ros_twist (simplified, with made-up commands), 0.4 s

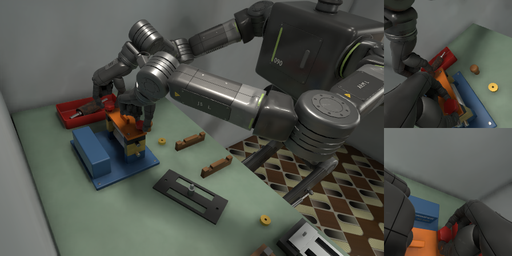R 604 -158 141, 1 0 -100, 98 -20 1, 14, tips 14 27 124, 15 67 125, 7 45 63, -10 43 56, -22 42 51. L 546 -43 141, 0 0 -100, -13 99 0, 14, tips 16 -27 124, 15 -67 125, 7 -45 63, -10 -42 56, -22 -42 51. Base. Camera 725 467 544, -45 -66 -60, -87 47 14

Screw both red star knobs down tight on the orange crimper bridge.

right_twist: {linear: {x: 0.001, y: 0.000, z: 0.000}, angular: {x: 0.00, y: 0.01, z: 0.18}}
right_gripper: {position: 0.000}
right_thumb: {thumb_x: -0.005, thumb_y: -0.029, thumb_z: 0.009}
right_index: {index_x: -0.006, index_y: 0.028, index_z: 0.010}
right_middle: {middle_x: 0.000, middle_y: 0.000, middle_z: 0.000}
right_ring: {ring_x: 0.000, ring_y: 0.000, ring_z: 0.000}
right_little: {little_x: 0.000, little_y: 0.000, little_z: 0.000}
left_twist: {linear: {x: 0.001, y: 0.001, z: -0.002}, angular: {x: 0.00, y: 0.00, z: 0.17}}
left_gripper: {position: 0.000}
left_thumb: {thumb_x: -0.003, thumb_y: 0.026, thumb_z: 0.011}
left_index: {index_x: -0.006, index_y: -0.027, index_z: 0.009}
left_middle: {middle_x: 0.000, middle_y: 0.000, middle_z: 0.000}
left_ring: {ring_x: 0.000, ring_y: 0.000, ring_z: 0.000}
left_little: {little_x: 0.000, little_y: 0.000, little_z: 0.000}
cmd_vel: {linear: {x: 0.000, y: 0.000}, angular: {z: 0.000}}
